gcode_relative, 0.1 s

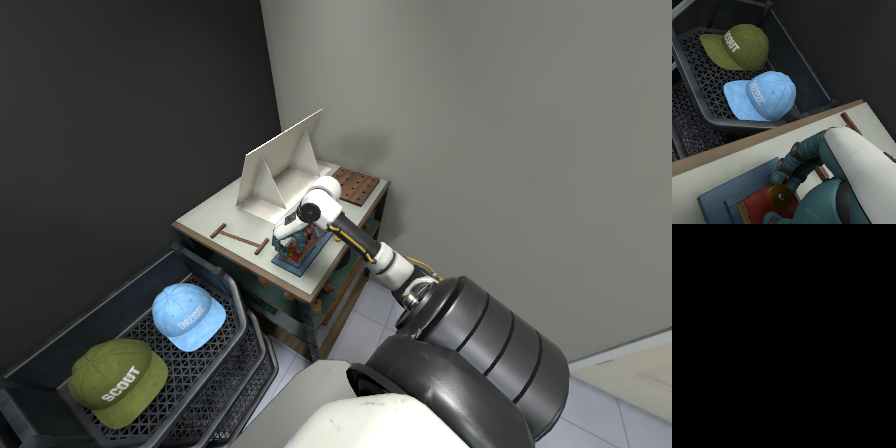R 438 -280 65, 0 -2 -100, 66 75 -1, 24, tips 15 28 124, 24 67 126, 6 66 125, -10 40 58, -21 41 52. Base. Head -46 45. Camera 62 -72 603, 48 -50 -72, -72 -70 1

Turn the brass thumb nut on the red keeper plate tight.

G91 G1 X0.0 Y0.0 Z0.0 A0.1 B0.2 C0.6 S23.7
